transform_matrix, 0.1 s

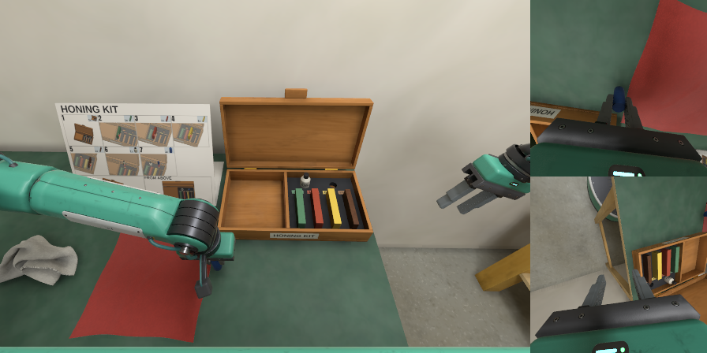R 440 -410 993, 0 35 -94, 2 94 35, 49. L 377 119 857, 13 -1 -99, 2 100 0, 21. Base. Head 0 48. Camera 133 -1 1436, 66 0 -75, 0 -100 0
right matrix: -1.000 0.015 0.004 0.440 0.016 0.938 0.347 -0.410 0.001 0.348 -0.938 0.993; gripper: 0.049
left matrix: -0.991 0.020 0.129 0.377 0.019 1.000 -0.005 0.119 -0.129 -0.003 -0.992 0.857; gripper: 0.021
base: 0.000 0.000 0.000
head: 0.000 0.846

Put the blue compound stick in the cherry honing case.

right matrix: -1.000 0.015 0.004 0.440 0.016 0.938 0.347 -0.410 0.001 0.347 -0.938 0.993
left matrix: -0.992 0.020 0.127 0.378 0.020 1.000 -0.004 0.118 -0.128 -0.001 -0.992 0.902; gripper: 0.015
